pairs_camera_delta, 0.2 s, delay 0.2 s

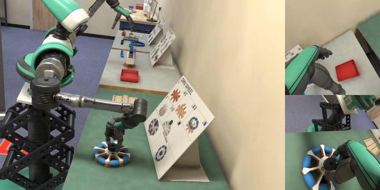R -113 193 1106, -13 91 38, -65 -37 66, 23, tips 15 20 124, 15 73 125, 7 44 74, -10 40 66, -21 39 60. L -124 -414 1791, -13 92 38, -97 -5 -22, 96, tips 15 12 123, 21 -106 124, 4 -106 125, -13 -107 122, -28 -104 102. Base. Camera 663, 13 -92 -38

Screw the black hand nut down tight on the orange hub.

R: position x=-1 y=+2 z=+1 rotation rx=-0.5 ry=+3.4 rz=+1.4 grip=-5 thumb thumb_x=+0 thumb_y=+6 thumb_z=-1 index index_x=+0 index_y=-7 index_z=-1 middle middle_x=+0 middle_y=+0 middle_z=-1 ring ring_x=+0 ring_y=+0 ring_z=+0 little little_x=+0 little_y=+0 little_z=+0 | L: position x=+0 y=+0 z=+0 | base forward=+0 left=+0 turn_left=+0.0
